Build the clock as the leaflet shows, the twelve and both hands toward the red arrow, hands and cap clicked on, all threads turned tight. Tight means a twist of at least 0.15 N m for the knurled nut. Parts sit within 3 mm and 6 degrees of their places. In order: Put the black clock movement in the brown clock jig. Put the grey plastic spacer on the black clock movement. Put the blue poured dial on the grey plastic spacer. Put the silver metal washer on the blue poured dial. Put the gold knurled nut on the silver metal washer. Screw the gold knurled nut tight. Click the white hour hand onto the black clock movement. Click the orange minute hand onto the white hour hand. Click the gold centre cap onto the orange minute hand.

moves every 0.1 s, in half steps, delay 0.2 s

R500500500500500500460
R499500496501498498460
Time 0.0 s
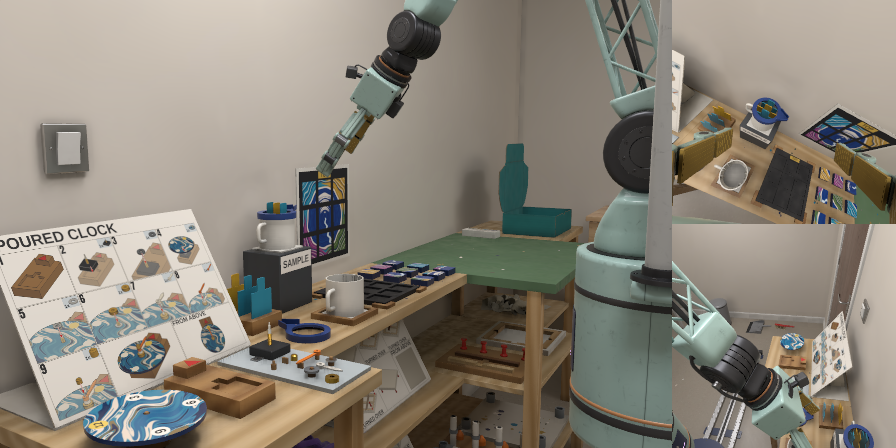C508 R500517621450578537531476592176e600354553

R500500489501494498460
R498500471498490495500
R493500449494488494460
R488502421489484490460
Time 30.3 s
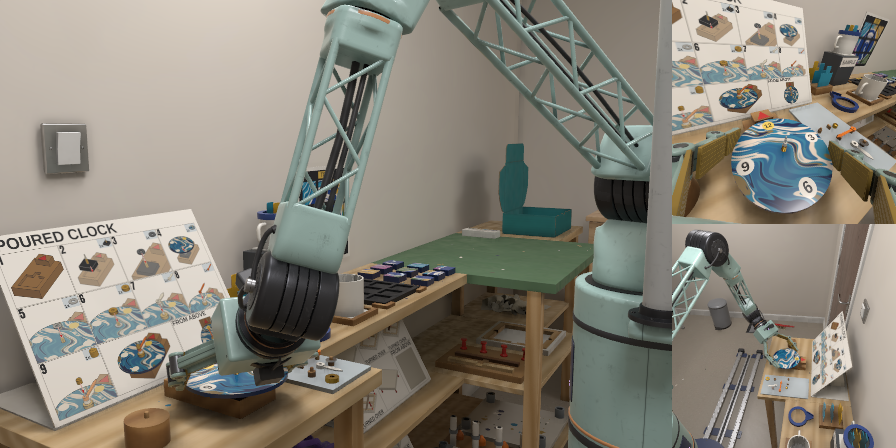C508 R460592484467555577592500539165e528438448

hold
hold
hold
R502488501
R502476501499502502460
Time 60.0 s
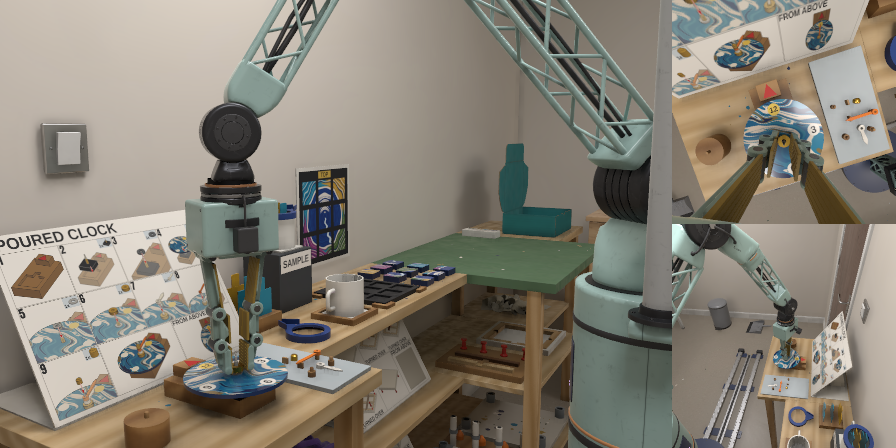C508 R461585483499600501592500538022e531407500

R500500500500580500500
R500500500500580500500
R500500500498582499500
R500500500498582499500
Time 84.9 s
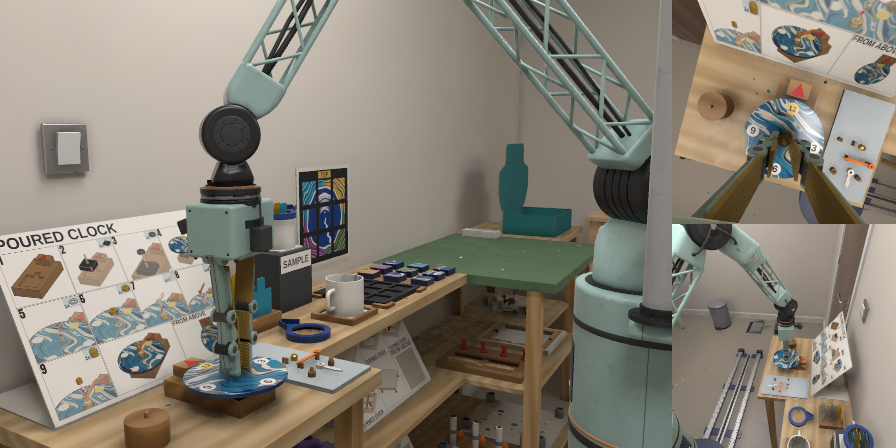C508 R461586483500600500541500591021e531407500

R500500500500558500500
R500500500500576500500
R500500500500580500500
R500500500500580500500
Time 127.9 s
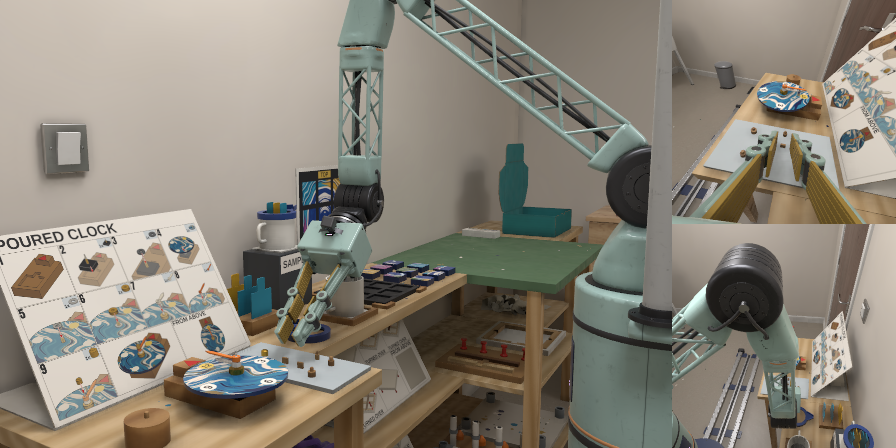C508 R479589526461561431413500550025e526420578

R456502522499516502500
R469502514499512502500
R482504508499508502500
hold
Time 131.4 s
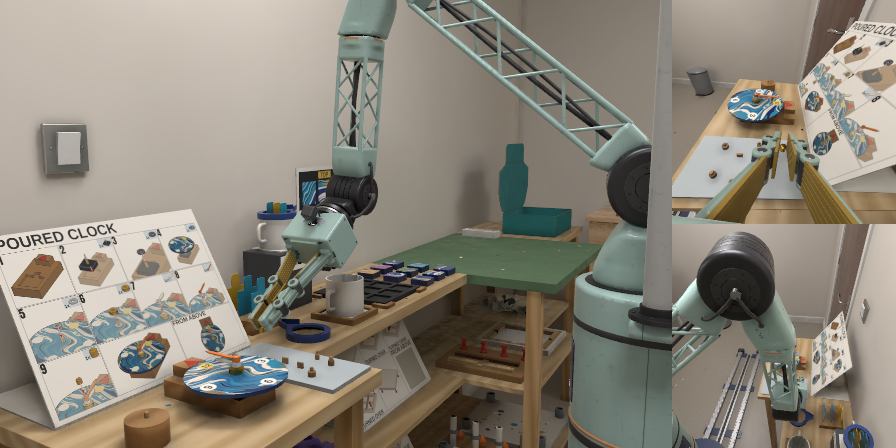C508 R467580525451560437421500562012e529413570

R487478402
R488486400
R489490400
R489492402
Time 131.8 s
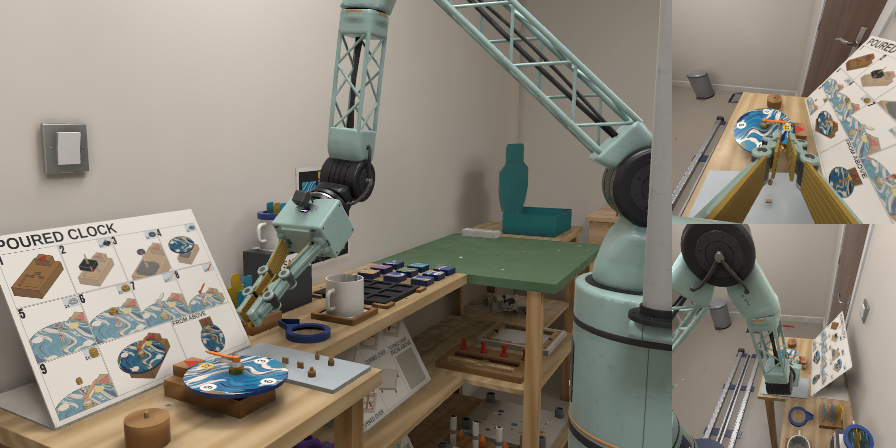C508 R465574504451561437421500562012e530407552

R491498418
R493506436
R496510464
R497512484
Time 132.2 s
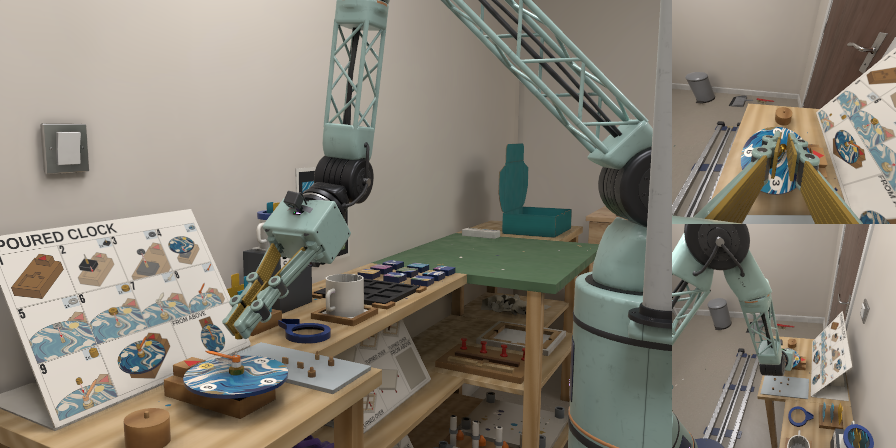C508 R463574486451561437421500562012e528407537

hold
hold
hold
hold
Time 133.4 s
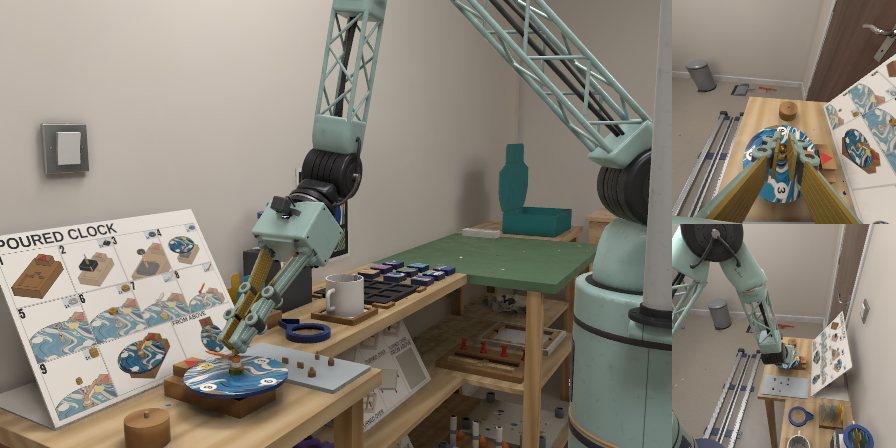C508 R462578484457570444421501562012e530405531

R501510498
R499510497
hold
hold
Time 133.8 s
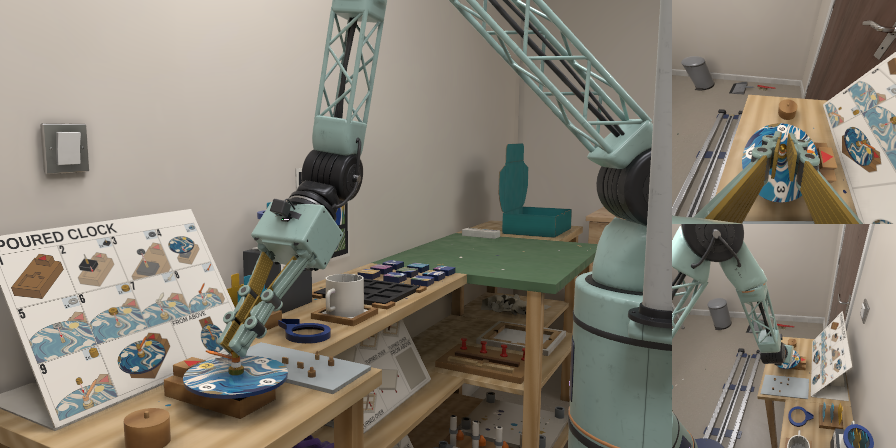C508 R462578484456570444422500562012e530405530

R500504500
R500502500500500500513
hold
hold
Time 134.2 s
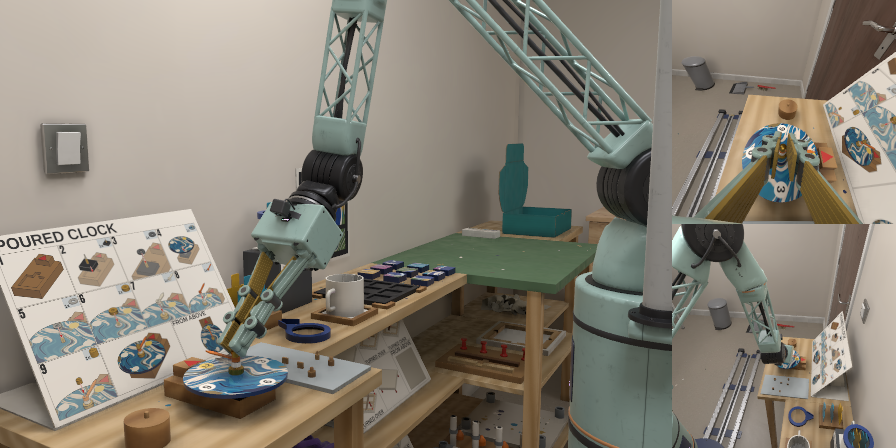C508 R462578484456570444421500562012e530405530

hold
R500500500
hold
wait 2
R500494500
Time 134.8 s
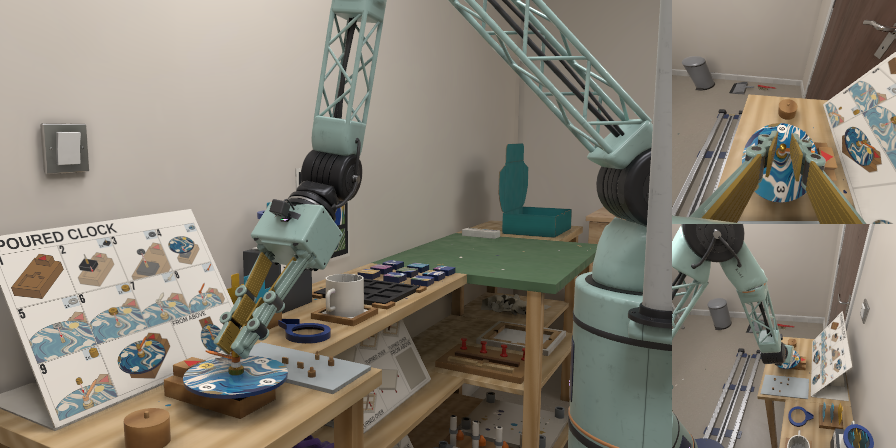C508 R462579484456570444421500562025e530405530

R500484500
R502462501
R500442500500500500535
R501424498
R498418499
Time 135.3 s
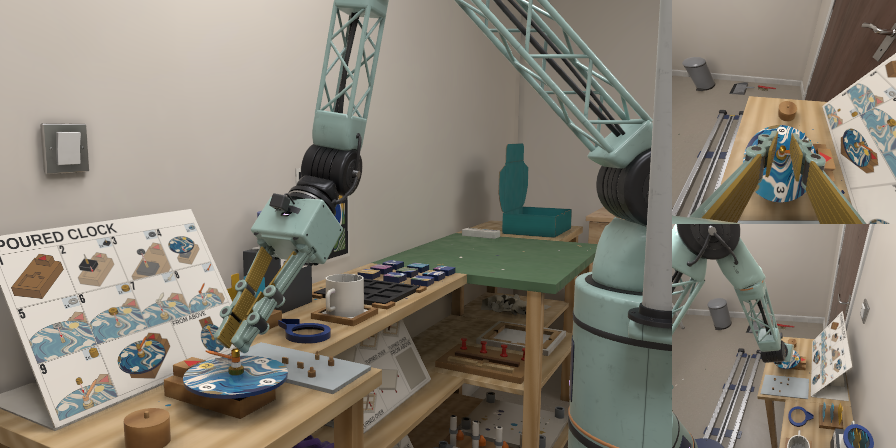C508 R462571484456570444422500562025e536400530

R500432500
R500454500
R498480499
hold
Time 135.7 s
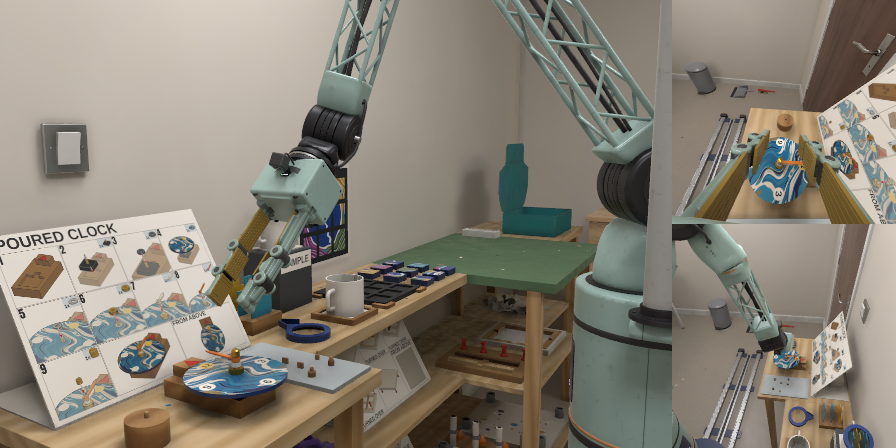C508 R462558484456571445422500562060e549390530

hold
hold
hold
R500500500
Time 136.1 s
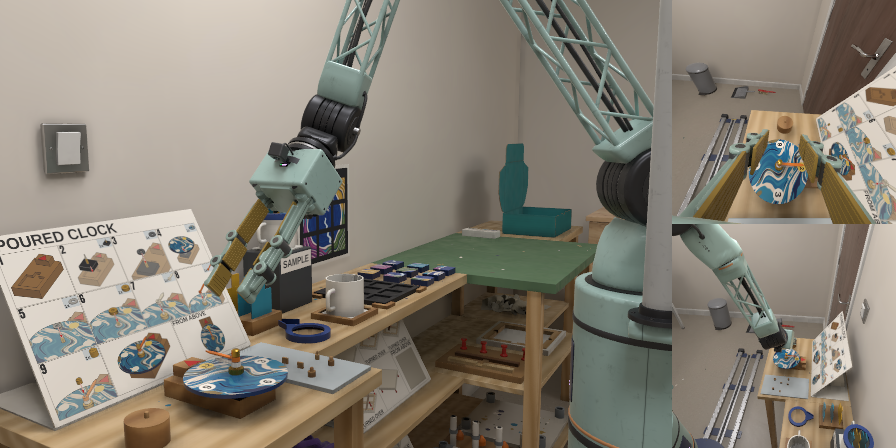C508 R462556484456570444422500562060e549390530

hold
hold
hold
hold
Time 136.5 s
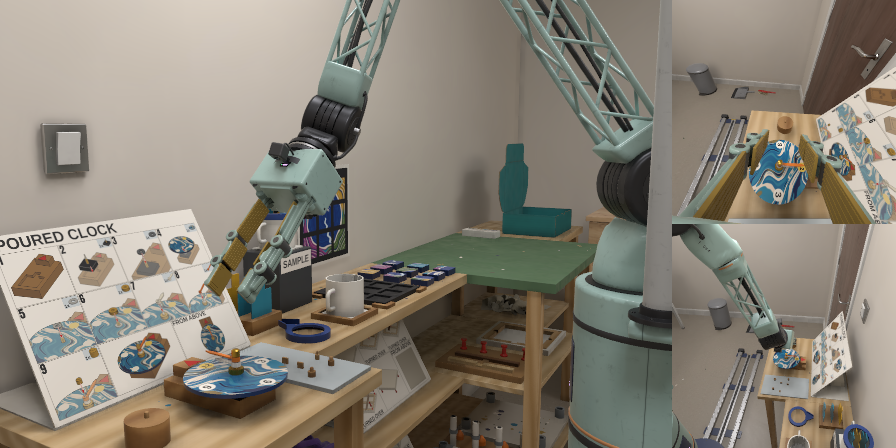C508 R462556484456570444422500562060e549390530

hold
hold
hold
hold
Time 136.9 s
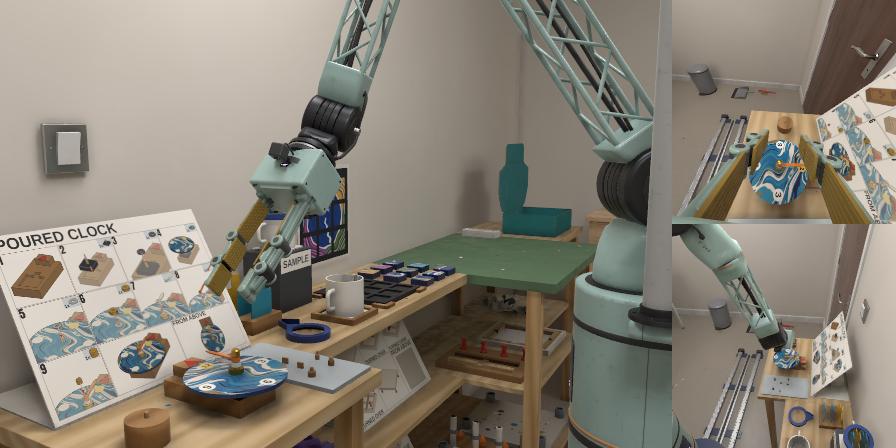C508 R462556484456570444422500562060e549390530

done
